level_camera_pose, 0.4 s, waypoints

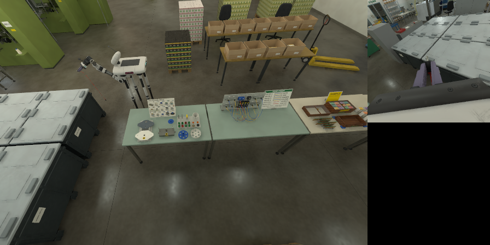R -1532 1107 1756, -68 38 -63, -68 1 74, 13. Base. Camera 1783, -3 81 59, 100 4 0
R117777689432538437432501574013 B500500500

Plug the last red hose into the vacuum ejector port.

R117777689432538437432501574000 B510502500
